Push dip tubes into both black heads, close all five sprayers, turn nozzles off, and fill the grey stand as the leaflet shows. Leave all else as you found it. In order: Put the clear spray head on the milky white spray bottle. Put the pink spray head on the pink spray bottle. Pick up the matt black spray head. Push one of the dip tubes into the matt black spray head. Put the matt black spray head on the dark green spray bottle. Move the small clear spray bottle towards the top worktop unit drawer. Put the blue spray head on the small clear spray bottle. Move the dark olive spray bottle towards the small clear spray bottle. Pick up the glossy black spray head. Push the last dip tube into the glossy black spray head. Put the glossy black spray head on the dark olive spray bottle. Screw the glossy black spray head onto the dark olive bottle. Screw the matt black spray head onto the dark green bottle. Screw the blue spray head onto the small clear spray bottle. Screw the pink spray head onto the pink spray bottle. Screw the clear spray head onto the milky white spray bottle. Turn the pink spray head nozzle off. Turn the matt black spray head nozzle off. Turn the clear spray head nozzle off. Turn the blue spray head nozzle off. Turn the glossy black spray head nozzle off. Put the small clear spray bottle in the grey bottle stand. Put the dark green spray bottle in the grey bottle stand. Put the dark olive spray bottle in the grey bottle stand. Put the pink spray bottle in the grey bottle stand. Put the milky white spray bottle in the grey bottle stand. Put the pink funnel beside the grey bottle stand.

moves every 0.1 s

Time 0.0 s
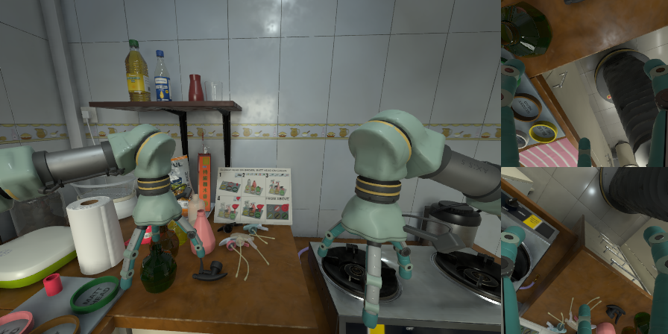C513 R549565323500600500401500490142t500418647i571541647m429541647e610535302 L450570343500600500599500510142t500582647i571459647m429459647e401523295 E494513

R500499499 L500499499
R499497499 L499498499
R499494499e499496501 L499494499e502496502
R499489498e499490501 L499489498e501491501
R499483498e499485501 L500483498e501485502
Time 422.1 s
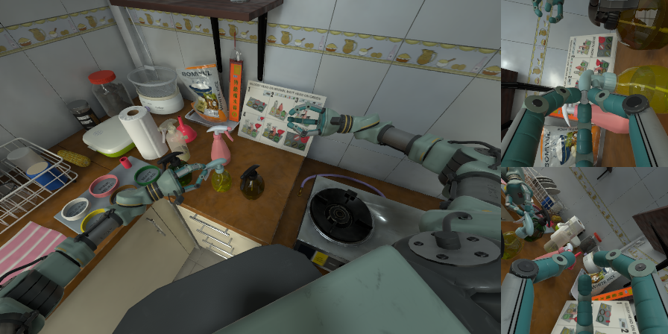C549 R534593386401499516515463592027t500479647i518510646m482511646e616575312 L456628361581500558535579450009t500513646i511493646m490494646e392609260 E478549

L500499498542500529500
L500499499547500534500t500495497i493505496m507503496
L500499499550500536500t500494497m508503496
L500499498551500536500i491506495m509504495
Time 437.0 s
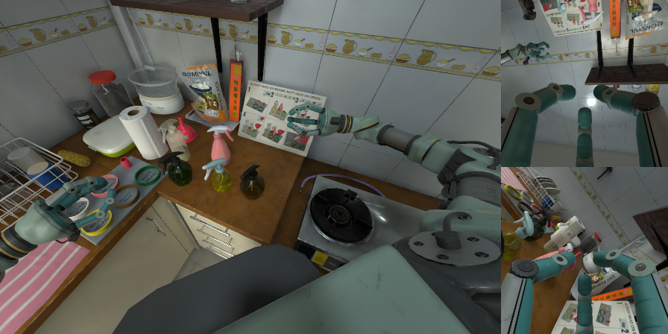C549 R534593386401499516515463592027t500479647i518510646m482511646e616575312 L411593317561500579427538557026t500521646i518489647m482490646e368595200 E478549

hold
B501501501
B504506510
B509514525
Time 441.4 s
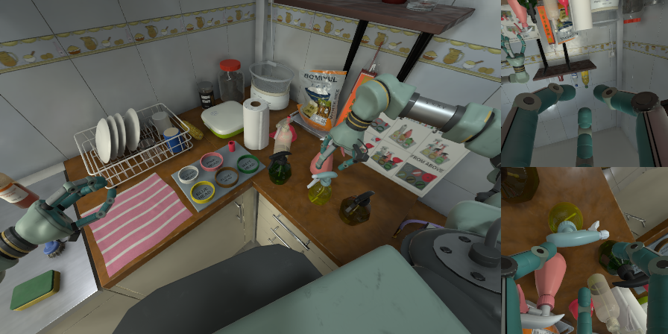C549 R565615358486599502409487539074t500455647i539523647m461522647e624557307 L411593317561500579427538557026t500521646i518489647m482490646e368595201 E478549

R513509486499487479500
hold
hold
hold
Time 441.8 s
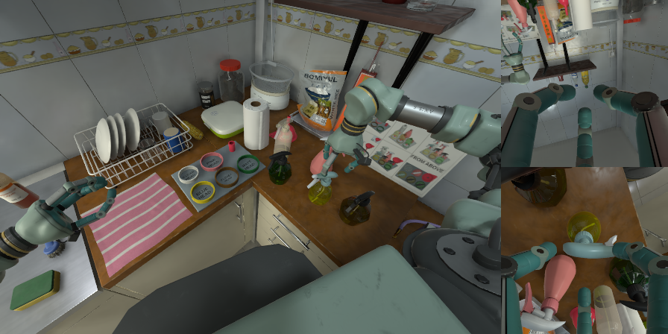C549 R568617356500600500405500531074t500455647i539523647m461522647e622558310 L411593317561500579427538557026t500521646i518489647m482490646e368595200 E478549

R500499498
hold
R500507498
R501523498499501500500
R501536498
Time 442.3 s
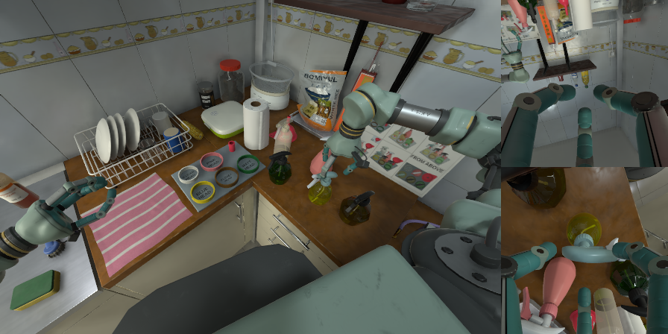C549 R568622355500600500405500531074t500455647i539523647m461522647e622559310 L411593317561500579427538557026t500521646i518489647m482490646e368595201 E478549

R501541499
R501538499
R500531498
R500522498
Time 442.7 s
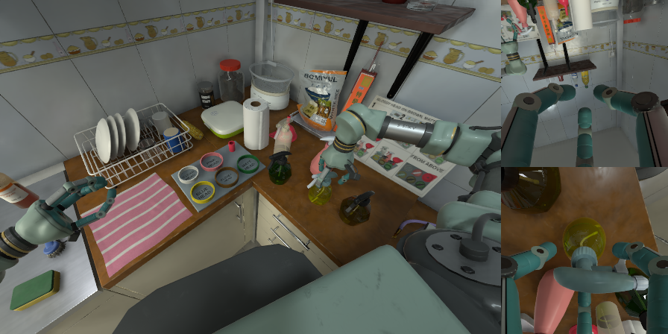C549 R568634355500600499405500532074t500455647i539523647m461522647e621563310 L411593317561500579427538557026t500521646i518489647m482490646e368595200 E478549

hold
hold
hold
R500499499
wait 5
R500499500
hold
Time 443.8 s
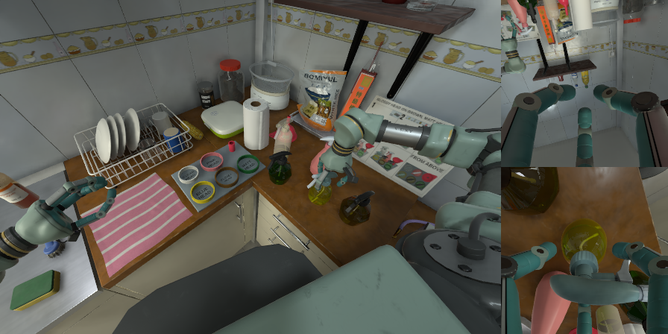C549 R568637355500600499405500532074t500455647i539523647m461522647e620564310 L411593317561500579427538557026t500521646i518489647m482490646e368595200 E478549

hold
hold
Rt500504500i496497500m504498500
Rt500505500
Rt500505500i495497500m505498500
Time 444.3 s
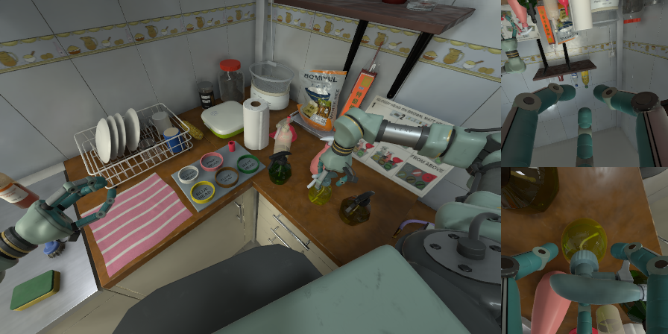C549 R568637356500600499405500532069t500458647i536521647m463521647e620564311 L411593317561500579427538557026t500521646i518489647m482490646e368595200 E478549

Rt500506500i495497500m505497500
Rt500506500i495497500m505497500
Rt500506500i495497500m505497500
Rt500506500i495497500m505497500
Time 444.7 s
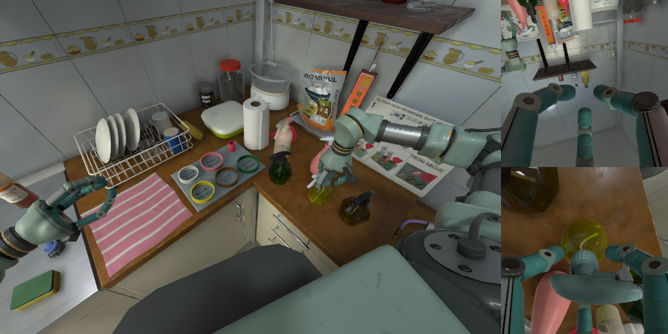C549 R568637356500600499405500532055t500465647i531518647m469518647e620564311 L411593317561500579427538557026t500521646i518489647m482490646e368595200 E478549

Rt500506500i495497500m505497500
Rt500506500i495497500m505497500
Rt500506500i495497500m505497500
Rt500506500i495497500m505497500
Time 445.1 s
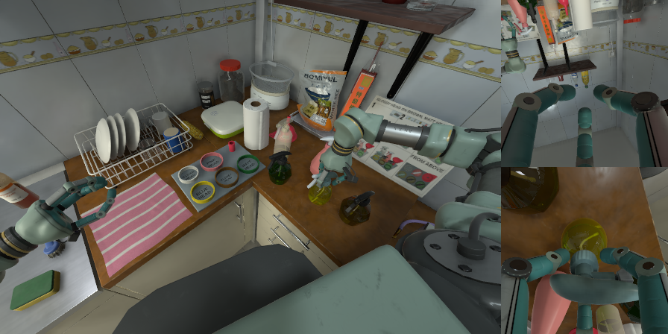C549 R568637356500600499405500532041t500472647i525514647m475515647e620564311 L411593317561500579427538557026t500521646i518489647m482490646e368595200 E478549

Rt500506500i494497500m505497500
Rt500506500i494497500m505497500
Rt500500499i494497500m505497500
Ri499499499m505497500
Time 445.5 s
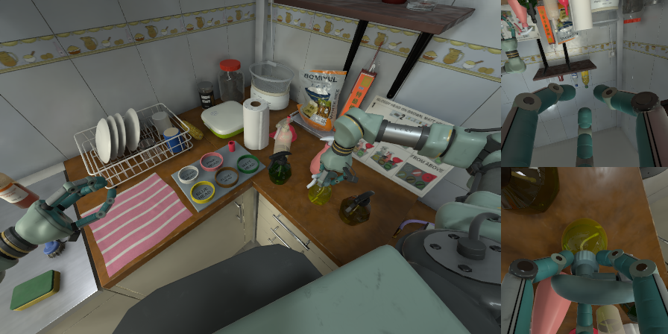C549 R568637356500600499405500532031t500476647i520512648m480512647e620564311 L411593317561500579427538557026t500521646i518489647m482490646e368595201 E478549

R500499499t500507498i494496497m505497498
Rt500515495i486492492m512493493
Rt500519493i479488489m518490489
Rt500515494i483489491m515491492
